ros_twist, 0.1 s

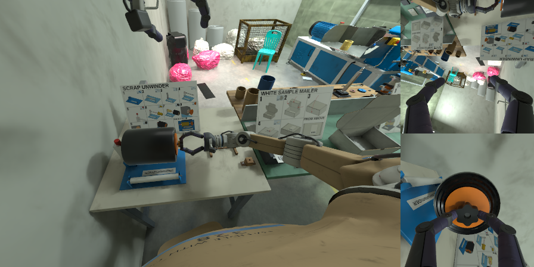R 474 -90 142, 25 97 3, 42 -13 90, 33, tips 0 -25 145, 0 25 146. L 435 -114 565, 55 -51 -67, 47 84 -26, 88, tips 0 53 146, 0 -52 146. Base. Head -21 47. Camera 93 -30 622, 63 -24 -74, -36 -93 0

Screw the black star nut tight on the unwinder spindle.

right_twist: {linear: {x: 0.000, y: 0.000, z: 0.000}, angular: {x: 0.55, y: 2.02, z: 0.03}}
right_gripper: {position: 0.018}
right_thumb: {thumb_x: 0.000, thumb_y: 0.000, thumb_z: 0.000}
right_index: {index_x: 0.000, index_y: 0.000, index_z: 0.000}
left_twist: {linear: {x: 0.000, y: 0.000, z: 0.000}, angular: {x: 0.00, y: 0.00, z: 0.00}}
left_gripper: {position: 0.088}
left_thumb: {thumb_x: 0.000, thumb_y: 0.000, thumb_z: 0.000}
left_index: {index_x: 0.000, index_y: 0.000, index_z: 0.000}
cmd_vel: {linear: {x: 0.000, y: 0.000}, angular: {z: 0.00}}
head: {pan: 0.00, tilt: 0.00}
